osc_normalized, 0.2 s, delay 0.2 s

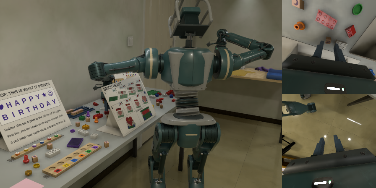R 338 -299 343, 1 1 -100, 100 2 1, 31. L 189 466 66, 0 0 -100, 91 -42 0, 34. Base. Camera -1485 371 633, 96 -7 -27, -6 -100 2

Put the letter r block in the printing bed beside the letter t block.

[0.000, 0.000, 0.000, 0.000, 0.000, 0.000, 0.44, -0.002, -0.004, -0.074, 0.000, 0.000, 0.000, 0.38, 0.000, 0.000, 0.000]
